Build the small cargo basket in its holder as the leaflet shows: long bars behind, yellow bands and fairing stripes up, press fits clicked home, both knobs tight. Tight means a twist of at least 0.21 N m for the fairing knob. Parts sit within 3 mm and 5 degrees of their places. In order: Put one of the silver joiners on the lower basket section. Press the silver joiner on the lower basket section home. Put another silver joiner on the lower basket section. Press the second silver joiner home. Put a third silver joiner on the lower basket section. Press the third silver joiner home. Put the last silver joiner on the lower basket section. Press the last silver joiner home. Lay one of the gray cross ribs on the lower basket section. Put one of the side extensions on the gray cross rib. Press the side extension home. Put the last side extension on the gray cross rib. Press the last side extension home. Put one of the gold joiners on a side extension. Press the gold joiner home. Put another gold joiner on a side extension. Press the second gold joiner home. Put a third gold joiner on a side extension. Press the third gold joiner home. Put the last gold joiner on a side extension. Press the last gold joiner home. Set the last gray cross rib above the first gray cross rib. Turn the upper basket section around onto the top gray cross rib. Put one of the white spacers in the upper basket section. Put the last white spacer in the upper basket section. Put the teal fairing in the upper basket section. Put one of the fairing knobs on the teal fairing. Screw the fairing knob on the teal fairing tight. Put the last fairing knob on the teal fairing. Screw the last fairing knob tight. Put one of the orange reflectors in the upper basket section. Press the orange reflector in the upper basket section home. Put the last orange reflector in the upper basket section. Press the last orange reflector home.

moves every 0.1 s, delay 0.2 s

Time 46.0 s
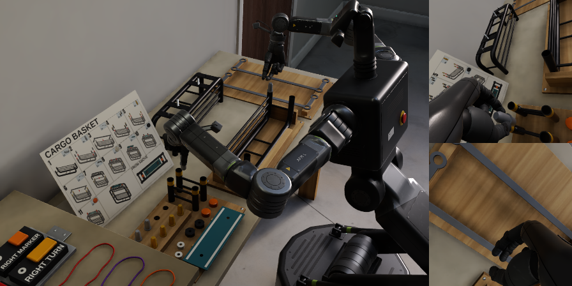C537 R558771721463563431530578555014t515532625i524562626m506561625r490540566l479539559e645723723 L485751564500600500517500402004t516465624i516439625m507455563r490458556l478458551e536718484

L540494545e475533525
L540494545501502499500
L541495545501502499500
L541495544
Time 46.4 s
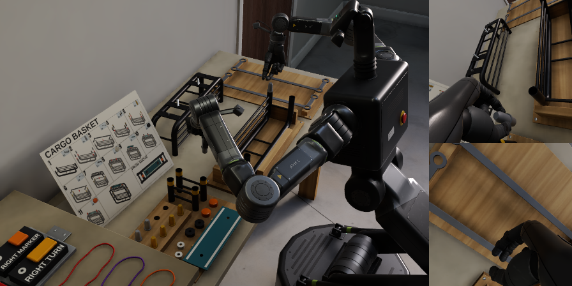C537 R558771721463563431530578555014t515532625i524562626m506561625r490540566l479539559e645723723 L499749580499600499515500401004t516465624i516439625m507455563r490458556l478458551e530728490

L541496544500502500500
L541496545
L541497546500502500500
L541497545500502500500
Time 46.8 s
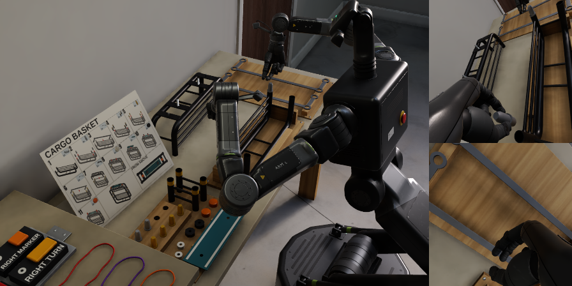C537 R558771721463563431530578555014t515532625i524562626m506561625r490540566l479539559e645723723 L517748600500600500513500401004t516465624i516439625m507455563r490458556l478458551e516739512

L541497544501502500500
L541497544501502500500
L541497544
L541497545500502500500
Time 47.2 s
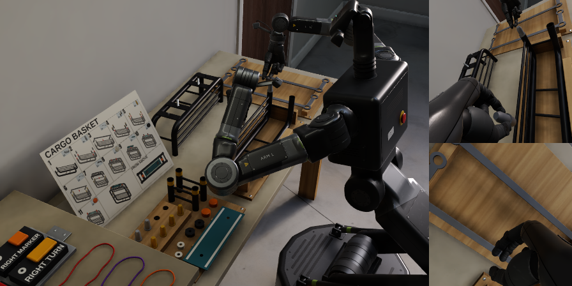C537 R558771722463563431530578555014t515532625i524562626m506561625r490540566l479539559e645723723 L531747616500600500510500401004t516465624i516439625m507455563r490458556l478458551e510741531

L541497545
L540498544501502500500
L541498544501502500500
L541497544
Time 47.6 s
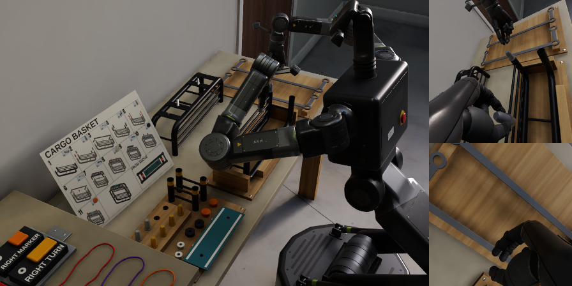C537 R558771722463563431530578555014t515532625i524562626m506561625r490540566l479539559e646723723 L549746636500600500508500400004t516465624i516439625m507455563r490458556l478458551e508739564

L541496544501502500500e516482555
L540497543e514468545
L538499541501502500500e515466539
L534502537e518478536
